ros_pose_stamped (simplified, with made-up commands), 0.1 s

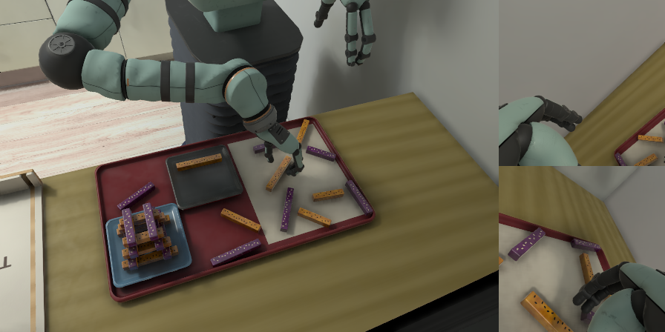R 484 -102 897, 0 0 -100, 81 58 0, 34, tips 13 16 104, 18 62 105, 4 63 105. L 489 -51 1186, 0 0 -100, -100 0 0, 81, tips 13 10 103, 18 -89 104, 3 -89 105. Camera 858 -378 1497, -53 28 -80, 42 91 5
right_pose: {position: {x: 0.4843, y: -0.1023, z: 0.8968}, orientation: {x: 0.457, y: 0.889, z: 0.000, w: 0.003}}
right_gripper: {position: 0.0342}
right_thumb: {thumb_x: 0.0128, thumb_y: 0.0160, thumb_z: 0.1040}
right_index: {index_x: 0.0178, index_y: 0.0624, index_z: 0.1052}
right_middle: {middle_x: 0.0038, middle_y: 0.0631, middle_z: 0.1049}
left_pose: {position: {x: 0.4894, y: -0.0508, z: 1.1861}, orientation: {x: -0.707, y: 0.707, z: 0.001, w: 0.000}}
left_gripper: {position: 0.0806}
left_thumb: {thumb_x: 0.0127, thumb_y: 0.0103, thumb_z: 0.1033}
left_index: {index_x: 0.0178, index_y: -0.0890, index_z: 0.1043}
left_middle: {middle_x: 0.0034, middle_y: -0.0895, middle_z: 0.1053}

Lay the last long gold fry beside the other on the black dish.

right_pose: {position: {x: 0.4843, y: -0.1021, z: 0.8752}, orientation: {x: 0.457, y: 0.889, z: -0.001, w: 0.003}}
right_gripper: {position: 0.0230}
right_thumb: {thumb_x: 0.0128, thumb_y: 0.0230, thumb_z: 0.1040}
right_index: {index_x: 0.0178, index_y: 0.0544, index_z: 0.1052}
right_middle: {middle_x: 0.0038, middle_y: 0.0551, middle_z: 0.1049}
left_pose: {position: {x: 0.4896, y: -0.0506, z: 1.1860}, orientation: {x: -0.707, y: 0.707, z: 0.001, w: 0.000}}
